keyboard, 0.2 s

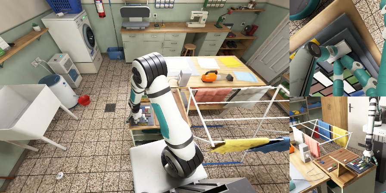R -71 848 429, 0 100 0, -4 0 100, 11, tips 0 -14 146, 92 -30 143, 7 12 145, -7 12 145, -92 -30 144. Base. Camera 885, 0 78 63, 100 0 0

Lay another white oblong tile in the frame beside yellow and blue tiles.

> r2 z21 thumb 0 -14 4 index 9 -3 -6 middle 7 10 3 ring -7 10 3 little -9 -3 -6
